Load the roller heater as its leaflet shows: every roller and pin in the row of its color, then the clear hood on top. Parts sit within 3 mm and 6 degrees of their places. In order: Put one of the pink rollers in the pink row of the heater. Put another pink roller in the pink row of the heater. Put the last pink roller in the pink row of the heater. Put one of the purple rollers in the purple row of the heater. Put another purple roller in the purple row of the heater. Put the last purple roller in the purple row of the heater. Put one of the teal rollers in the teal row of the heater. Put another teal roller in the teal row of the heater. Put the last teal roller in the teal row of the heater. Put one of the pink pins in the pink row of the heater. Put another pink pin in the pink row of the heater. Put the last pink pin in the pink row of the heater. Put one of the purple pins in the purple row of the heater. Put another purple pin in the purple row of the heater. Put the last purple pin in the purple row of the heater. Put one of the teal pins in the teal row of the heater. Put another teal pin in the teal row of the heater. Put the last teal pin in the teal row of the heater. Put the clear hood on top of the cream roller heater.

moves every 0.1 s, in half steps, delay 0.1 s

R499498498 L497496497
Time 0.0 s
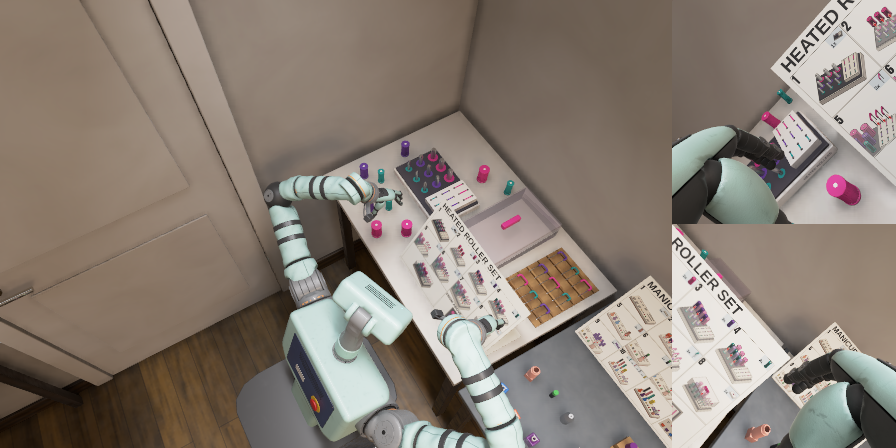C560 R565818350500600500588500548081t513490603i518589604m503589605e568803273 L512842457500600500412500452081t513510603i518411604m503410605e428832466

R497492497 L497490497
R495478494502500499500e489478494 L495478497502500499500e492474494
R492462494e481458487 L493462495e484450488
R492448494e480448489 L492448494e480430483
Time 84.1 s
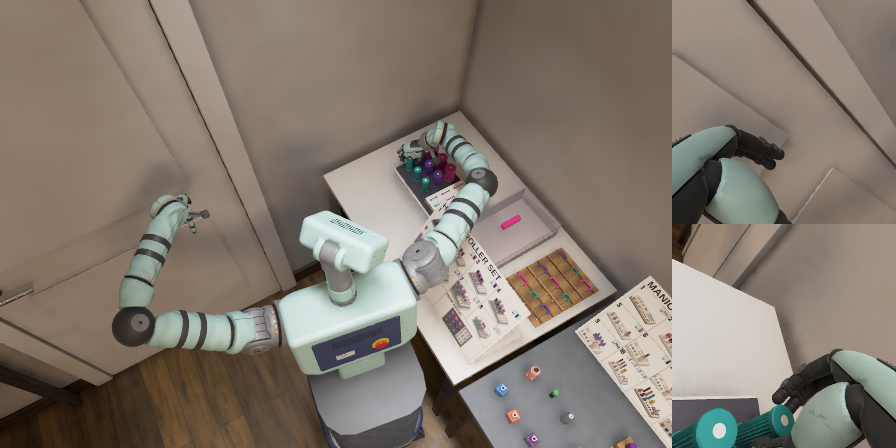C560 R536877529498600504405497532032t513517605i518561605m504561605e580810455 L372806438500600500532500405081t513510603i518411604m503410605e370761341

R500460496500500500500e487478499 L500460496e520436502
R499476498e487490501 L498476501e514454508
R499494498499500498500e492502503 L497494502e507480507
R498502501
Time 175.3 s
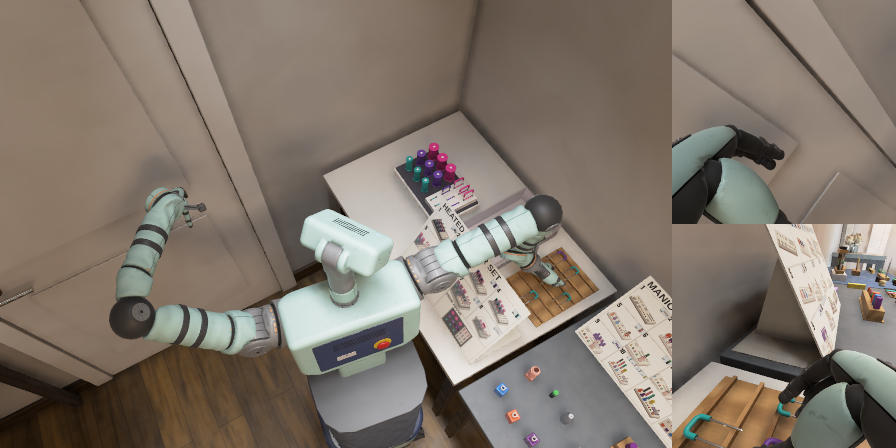C560 R644881416561575525536502407029t512511605i512567606m506537562e604778413 L372800438500600500532500405081t513510603i518411604m503410605e373751342

R502454496512556497500
R505464490511558498500
R510478479510558496500
R513490468507558496500
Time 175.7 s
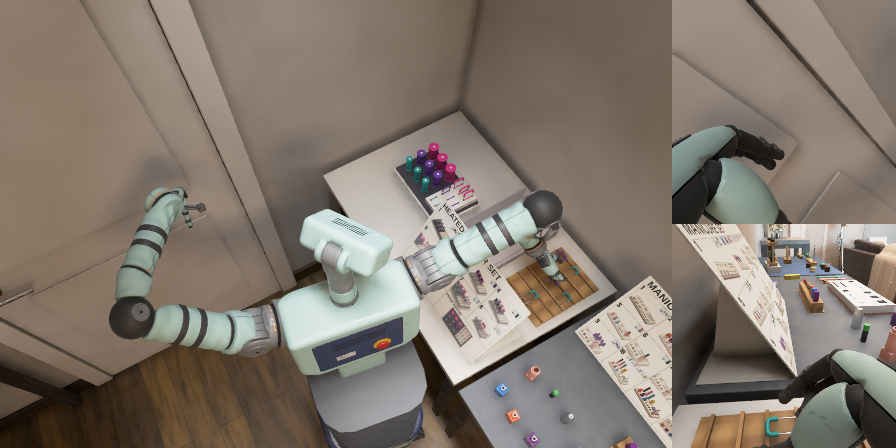C560 R645872414570572504496510401029t512511605i512567606m506537562e603774411 L372800438500600500532500405081t513510603i518411604m503410605e373751342

R514496463505556497500
R516496462505556497500
R516496462508556495500
R516496462510554494500
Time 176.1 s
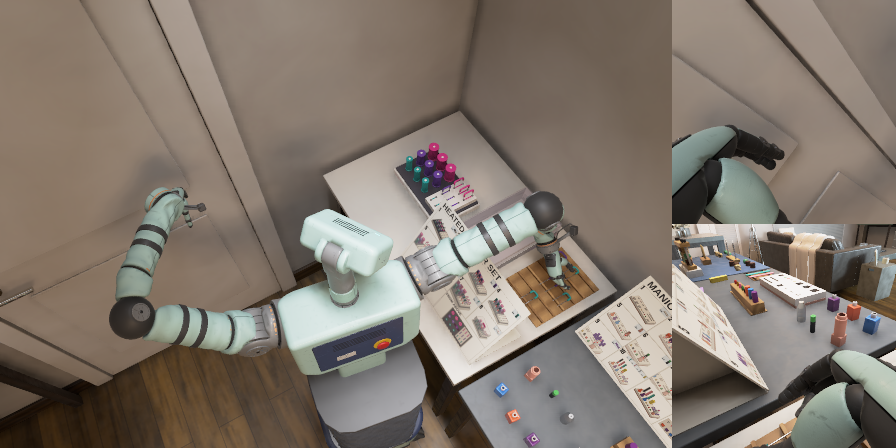C560 R648872405568570477455515412029t512511605i512567606m505537562e604777412 L372800438500600500532500405081t513510603i518411604m503410605e373751342

R516496462509554492500
R517496463509556492500
R517494468512554493500
R514494477516552492500
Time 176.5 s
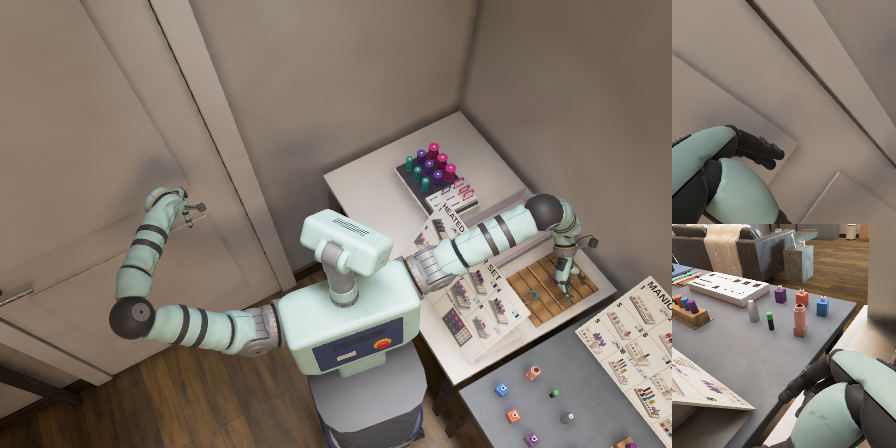C560 R652872397557569455424525440029t512511605i512567606m506537562e606780412 L372800438500600500532500405081t513510603i518411604m503410605e373751342

R503496505525548494500
R494496532531546497500
R487494544536544501500
R486494545538544500500
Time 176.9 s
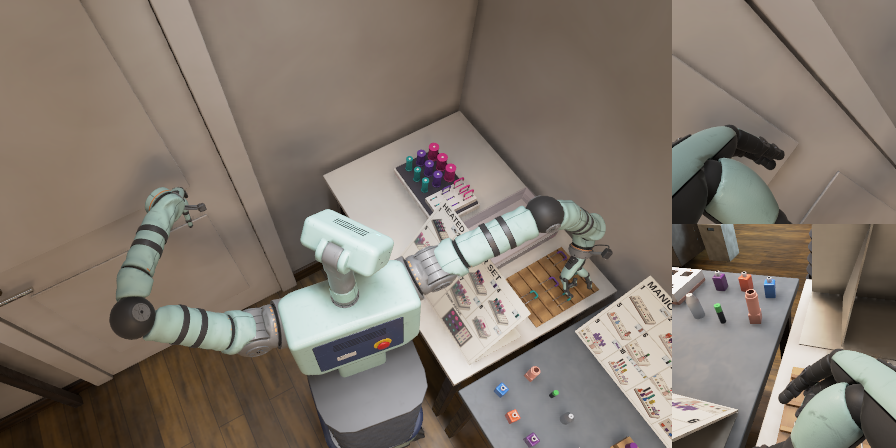C560 R652872400542576451409535477029t512511605i512567606m506537562e606781412 L372800438500600500532500405081t513510603i518411604m503410605e373751342

R487496546537544503500
R487496546538544504500
R486496545538542504500
R486498542538542507500
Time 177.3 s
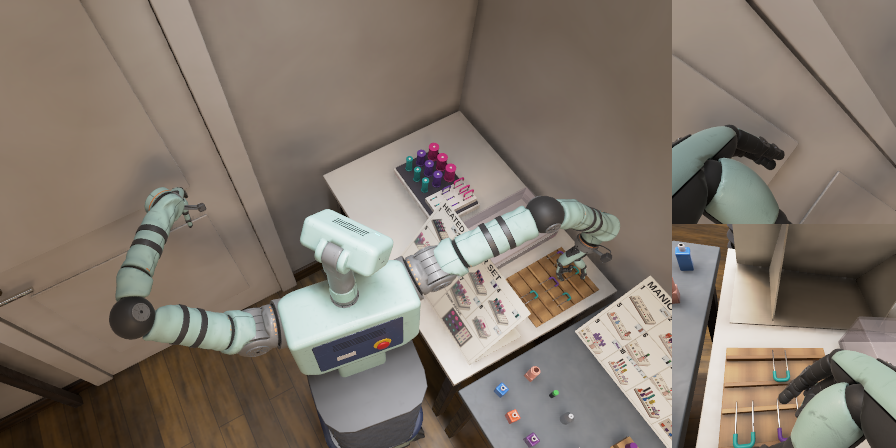C560 R649872411526589462408535519029t512511605i512567606m506537562e606780411 L372800438500600500532500405081t513510603i518411604m503410605e373751342

R489514528534546509500
R494530513530546510500
R498532504523538507500
R499526498517530504500
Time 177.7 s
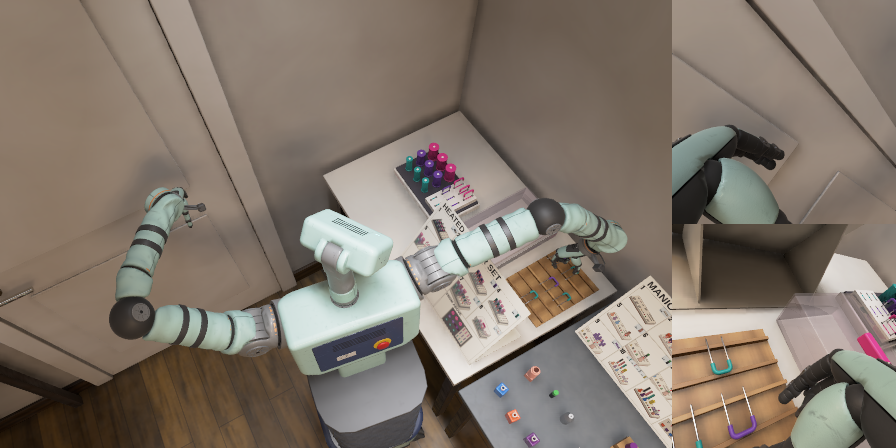C560 R647877417510597478419521555029t512511605i512567606m506537562e608785411 L372800438500600500532500405081t513510603i518411604m503410605e373751342

R498524494514526503500
R497522495514524503500
R497522495514524503500
R500522496514524503500
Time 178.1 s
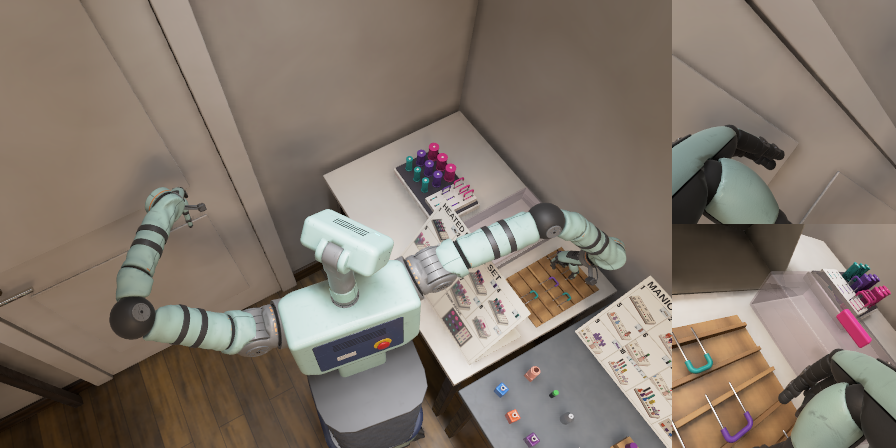C560 R647883417504599487431512572029t512511605i512567606m506537562e609790411 L372800438500600500532500405081t513510603i518411604m503410605e373751342

R501522494514526503500
R498522497514526503500
R498522497514524503500
R499520498514524503500
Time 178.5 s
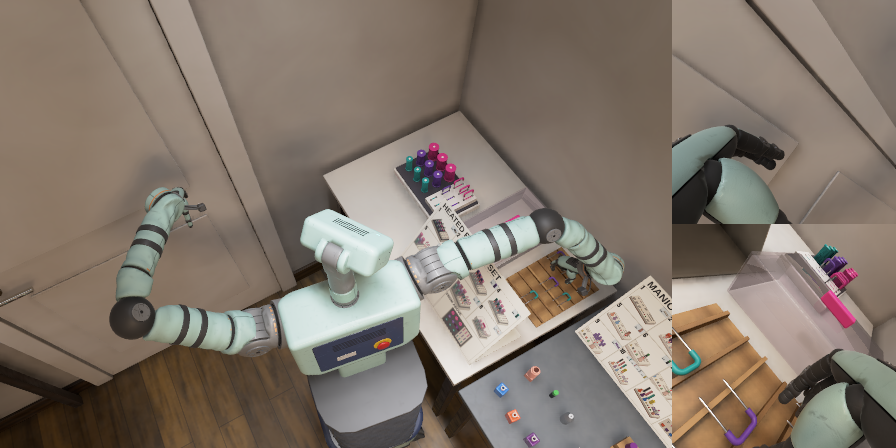C560 R647888417500600497446502584029t512511605i512567606m506537562e610796411 L372800438500600500532500405081t513510603i518411604m503410605e373751342

R499512498508516502500
R498502497
hold
hold
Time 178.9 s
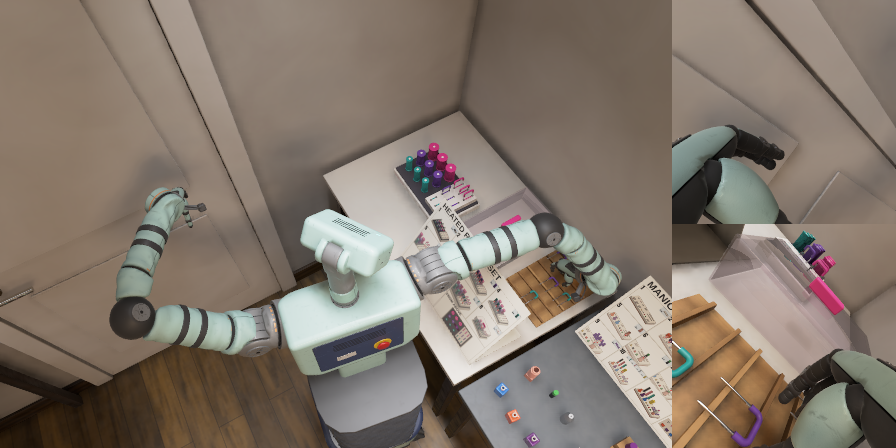C560 R647891417498600502455498589029t512511605i512567606m506537562e611798410 L372800438500600500532500405081t513510603i518411604m503410605e373751342

R483510492
R471526488501498497500
R480528491e500518507
R496522498500500500500
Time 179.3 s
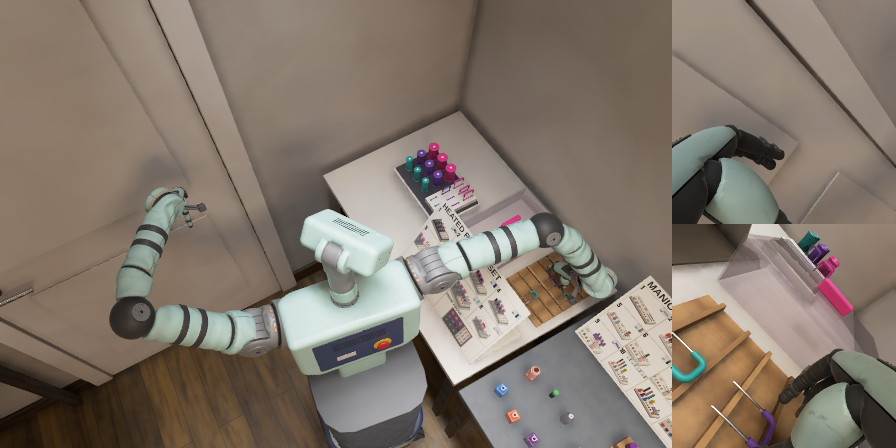C560 R643895415500600502454498589029t512511605i512567606m506537562e611800411 L372800438500600500532500405081t513510603i518411604m503410605e373751342

R506514501
R509504504
R504500502
hold
